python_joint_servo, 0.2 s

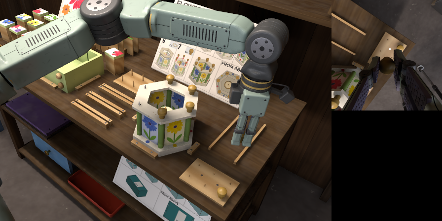R joints 37 108 94 68 72 93 -23, 417 -592 198, 0 -1 -100, -99 -15 0, 23. Torso joints 620. Camera -140 -526 701, 75 17 -64, 25 -97 4
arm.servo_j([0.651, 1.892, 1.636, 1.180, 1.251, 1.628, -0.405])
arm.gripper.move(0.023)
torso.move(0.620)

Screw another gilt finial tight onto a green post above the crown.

arm.servo_j([0.505, 1.950, 1.607, 1.349, 1.193, 1.617, -0.839])
arm.gripper.move(0.000)
